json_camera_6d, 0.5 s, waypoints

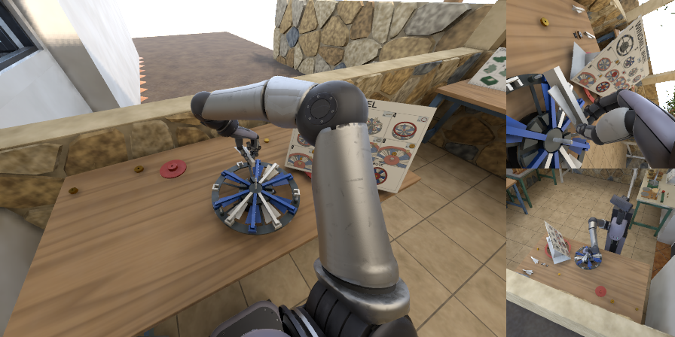R -12 -39 544, 14 85 51, 88 -34 33, 5, tips 13 31 104, 20 49 105, 6 48 105, -8 36 47. Base. Head -26 46. Camera 538, 0 -70 -72
{"arm": {"position": [-0.012, -0.039, 0.544], "rotation": [-0.455, -0.401, 0.795, 0.879, -0.341, 0.332], "gripper": 0.005, "thumb": [0.013, 0.031, 0.104], "index": [0.020, 0.049, 0.105], "middle": [0.006, 0.048, 0.105], "ring": [-0.008, 0.036, 0.047]}, "base": [0.000, 0.000, 0.000], "head": [-0.448, 0.798]}

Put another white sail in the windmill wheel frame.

{"arm": {"position": [-0.014, -0.015, 0.575], "rotation": [-0.455, -0.400, 0.795, 0.879, -0.341, 0.332], "gripper": 0.000, "thumb": [0.014, 0.045, 0.099], "index": [0.019, 0.042, 0.103], "middle": [0.005, 0.042, 0.103], "ring": [-0.008, 0.036, 0.047]}, "base": [0.000, 0.000, 0.000], "head": [-0.447, 0.798]}
